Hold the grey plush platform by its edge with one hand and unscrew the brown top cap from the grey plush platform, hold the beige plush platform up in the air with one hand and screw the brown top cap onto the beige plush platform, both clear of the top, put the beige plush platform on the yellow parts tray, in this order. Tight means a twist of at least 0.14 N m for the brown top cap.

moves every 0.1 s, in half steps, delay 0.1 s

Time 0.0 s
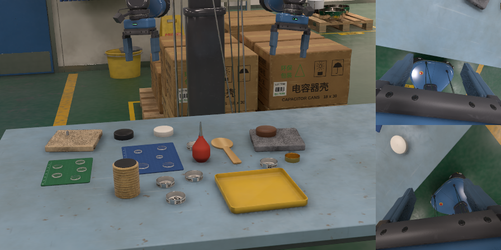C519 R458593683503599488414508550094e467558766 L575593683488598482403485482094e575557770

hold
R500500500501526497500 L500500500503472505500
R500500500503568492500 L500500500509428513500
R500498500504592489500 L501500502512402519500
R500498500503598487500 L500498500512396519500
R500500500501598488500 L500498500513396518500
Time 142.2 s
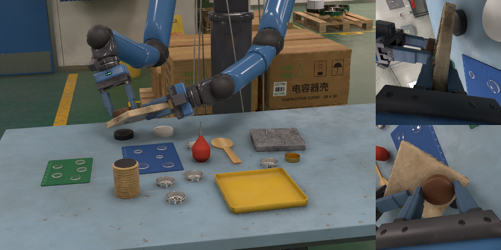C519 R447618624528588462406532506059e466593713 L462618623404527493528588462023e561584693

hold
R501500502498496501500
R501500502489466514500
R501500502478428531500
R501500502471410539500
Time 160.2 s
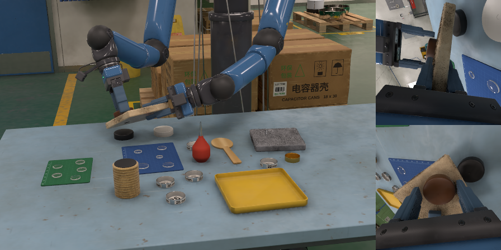C519 R447619624528588462468545583069e466593713 L462618623404528493528588462023e561584693

R500498500471406539500
R500498500479438526500
R501500502492476511500
R501500502
R500498500500500500495
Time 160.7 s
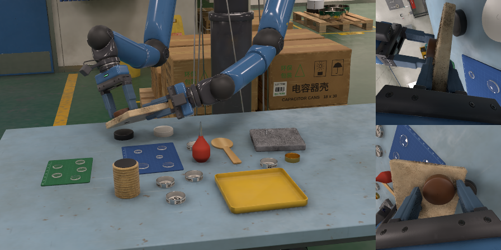C519 R447619624528588462420543543069e466593714 L462618623404528493528588462023e561584693

hold
hold
hold
R501500502500502500495
hold
R501498502500500500495
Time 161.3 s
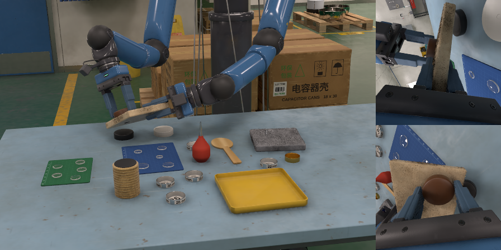C519 R447619624527588462421543543060e466593714 L462618623404528493528588462023e561584693

hold
R500498500502502499500
R502498499509530487500
R502500499521566471500
R501500502526584462500
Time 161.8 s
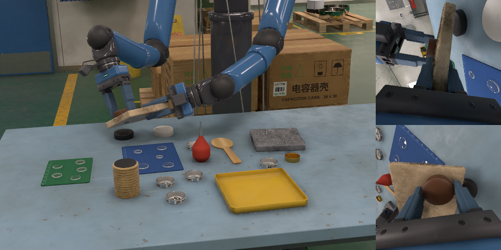C519 R447619624527588462423544547059e466593714 L462618623404528493528588462023e561584693

R501498502528590461500
R502498499528590461500
R502498499526588462500
R502498499526588462500
R502498499528590461500
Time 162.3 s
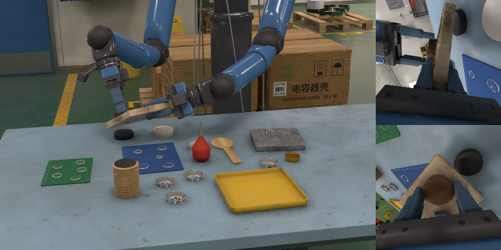C519 R447619624527589462509537593059e466593713 L463618623404527493528588462023e561584693

R502498499528590461500
R500500500526590462500
R500500500526590462500
R500498500526590462500
R500498500526590462500
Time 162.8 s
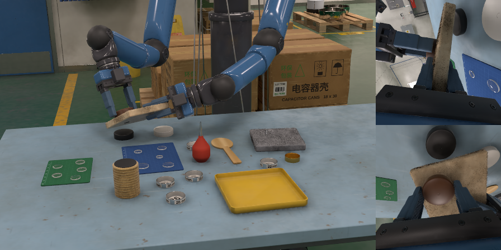C519 R447619624528589463584496554059e466593713 L463618623404527492528588462023e561584693

R500500500526590462500
R499500498527590464500
R499498498529590463500
R500498500529592463500
R500500500527590464500
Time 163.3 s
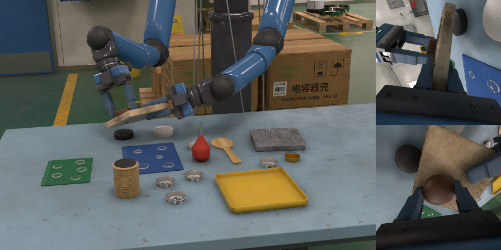C519 R447619624528588462585459468059e466593713 L462618623404527492528588463023e561584693

R500500500527590464500
R499498498528590461500
R500498500528590461500
R500500500528588461500
R500500500524578468500
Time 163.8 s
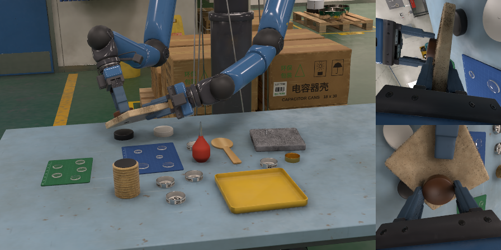C519 R447619624528588462521456413059e466593714 L462618623404528492528588463023e561584693

R500498500520564472500
R500498500514548479500
R500498500511534486500
R500498500508528489500
R500500500508528489500
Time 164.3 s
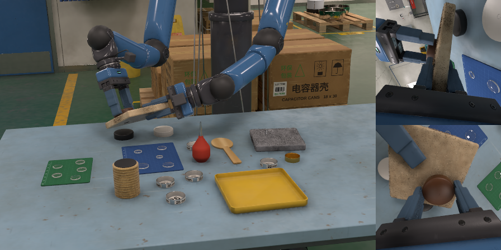C519 R447619624528588462454478414059e466593713 L462618623404528493528588462023e561583693

R500500500507528487500
R500498500507528487500
R500498500505520493500
hold
hold
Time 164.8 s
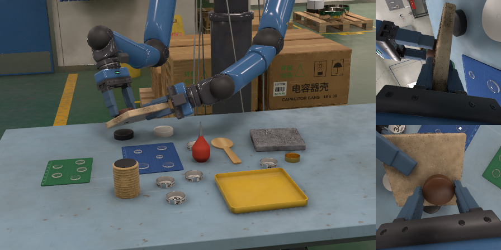C519 R447619624527588462434489425059e466593714 L462618623404528493528588462023e561583693

R500498500503510496500
R500498500505516493500
R500498500504518491500
R500500500503518492500
R500500500503512496500
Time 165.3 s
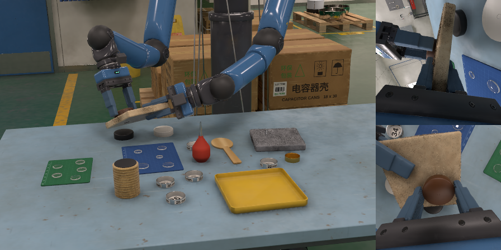C519 R447619624528588462428493431060e466593713 L462618623404528494528588462023e561583692

hold
R500498500
hold
R500498500499502498500
R500498500503508496500
R500500500504514494500
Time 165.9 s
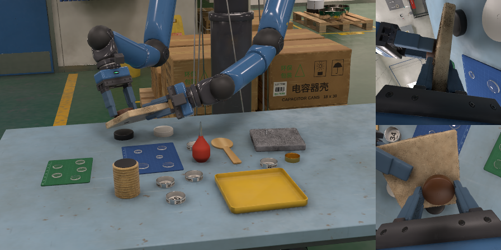C519 R447619624528588462424496435059e466593714 L462618623404528493528588462023e561583693

R500500500505518493500
R500498500505518493500
R500498500
hold
hold
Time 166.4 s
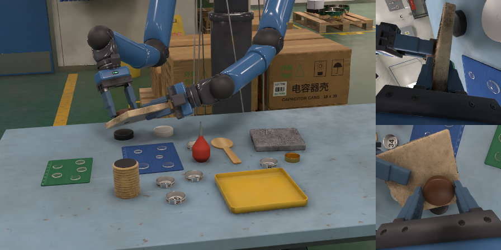C519 R448619624528588462417502444059e466593713 L462618623404528494528588462023e561583692

R498500501502504499515
hold
R498500501500502500500
hold
hold
R503498501
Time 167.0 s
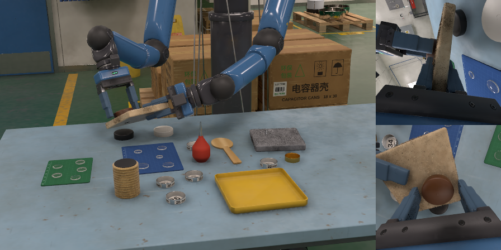C519 R447619624527588462417502444074e466593714 L462618623404528493528588462023e561584693

R503498501495482507500
R501500502482446522500
R500500500477422534500
R500500500474416538500
R500498500473416536500
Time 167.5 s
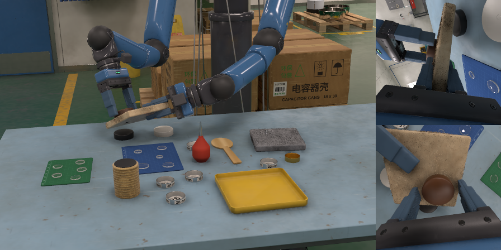C519 R447619624527589462450480416074e466593714 L462618623404528493528588462023e561584693

R501500502473416536500
R502500499473416536500
R502500499475416535500
R500498500476416537500
R501500502474416538500
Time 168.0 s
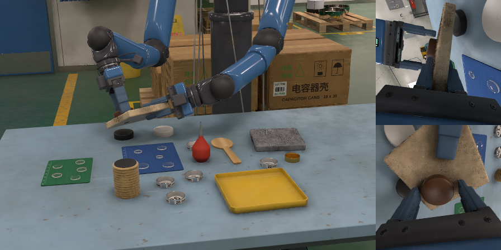C519 R448619624528588462534454418074e466593713 L462618623404528493528588462023e561584693

R501500502473416536500
R501500502473416536500
R500500500473416536500
R500500500474416538500
R500498500477436530500
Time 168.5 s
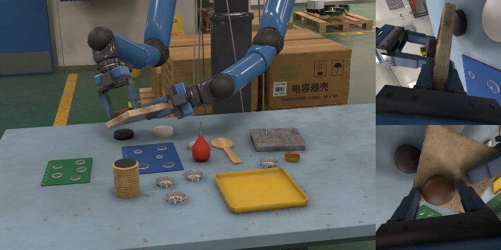C519 R448620624528588462589462476074e466593714 L462618623404528493528588462023e561584693

R502496499481472512500
R499494498480498501500
R498492496475508499500
R499492498470510497500
R499492498468510498500
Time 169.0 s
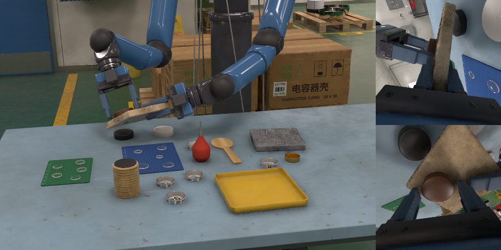C519 R447618623526581448596473507074e468595719 L462618623404528493528588462023e561584693

R499494498468510498500
R499494498467510496500
R498496501468508498500
R499496503470508499500
R501498502474508497500
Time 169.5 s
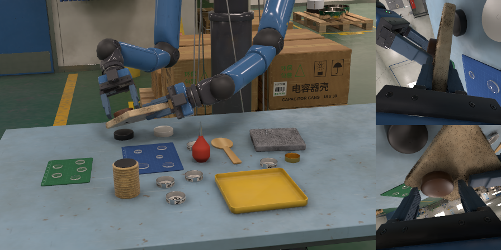C519 R447617623523561424596473507074e474599733 L462618623404528493528588462023e561584693

R501500502481506498500
R500500500488502499500
hold
hold
R501500502
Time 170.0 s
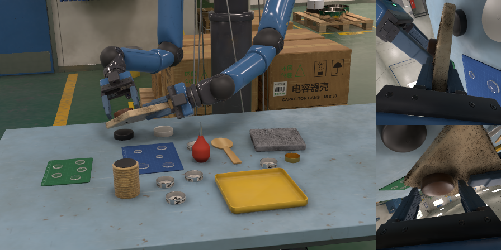C519 R447617623521550416596473507074e478599738 L462618623404528493528588462023e561584693

R501500502500500500460
R501498502500500500460
R500498500500500500460
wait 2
R501500502500500500460
R501500502500500500490
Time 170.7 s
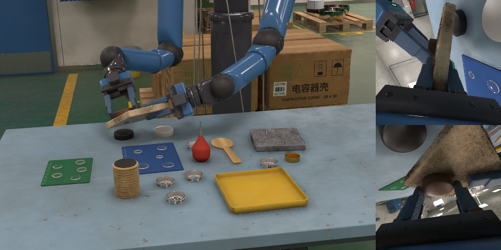C519 R447617623521550416596473507059e478599738 L462618623404528493528588462023e561584693

R501500502500500500490
R501498502500500500490
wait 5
L500498500501500502532
hold
hold
hold
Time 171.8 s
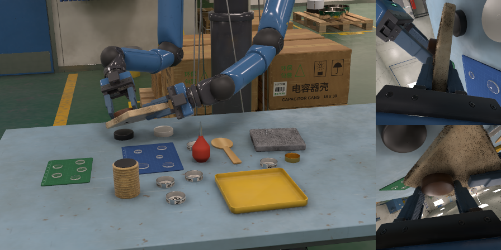C519 R447617623520551416596473507059e478599738 L462618623404528493528588462023e561583693

R500498500
hold
hold
hold
L510496502
L527492504
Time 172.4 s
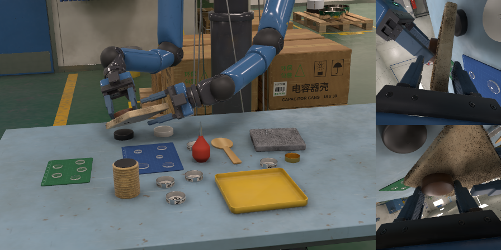C519 R447618623520551416596473507059e478599738 L462618623404527493528589463055e561583693

L546488506
L564482506
L572478504
L570478505
R496496496503504501500 L561482505
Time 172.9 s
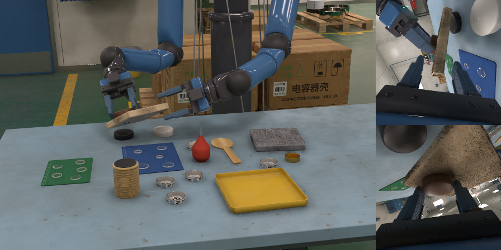C519 R447617623521550416596473507059e478599738 L476614624404527493528588463055e569589699

R487496484507510501500 L545486504
R480494470513516498500 L526492503
R471492461518522500500 L509498500500500500500
R466490454521526501500
R464488455519528502500
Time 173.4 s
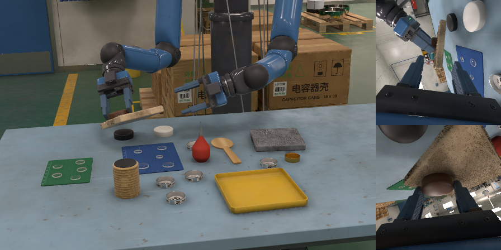C519 R443617617510559420596474493059e475599732 L487611625404527493528588463055e574592703

R464488455519530502500
R466488454519530502500 L501498502
R467488456517530503500
R467490456515530504500
R466488454515530504500
